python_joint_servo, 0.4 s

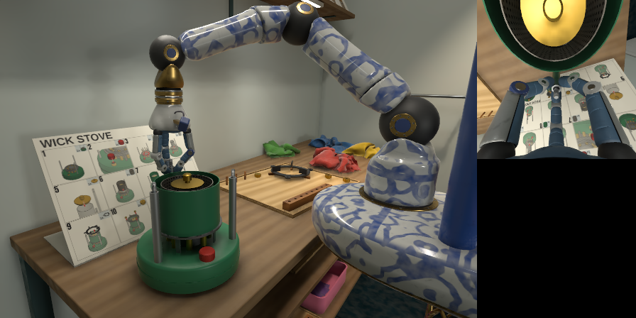R joints 1 47 59 86 -42 70 24, 482 301 198, 2 1 -100, 77 64 2, 10, tips 0 -12 146, 11 6 146, -12 7 146. Torso joints 573. Base. Camera -51 717 394, 60 -76 -25, -78 -63 1
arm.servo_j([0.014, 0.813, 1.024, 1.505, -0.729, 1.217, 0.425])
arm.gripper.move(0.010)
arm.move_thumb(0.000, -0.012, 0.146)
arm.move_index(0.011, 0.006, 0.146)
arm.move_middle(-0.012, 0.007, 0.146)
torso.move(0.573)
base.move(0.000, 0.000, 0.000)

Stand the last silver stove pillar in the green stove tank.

arm.servo_j([0.015, 0.810, 1.026, 1.502, -0.726, 1.222, 0.421])
arm.gripper.move(0.013)
arm.move_thumb(0.000, -0.015, 0.146)
arm.move_index(0.012, 0.007, 0.146)
arm.move_middle(-0.014, 0.007, 0.146)
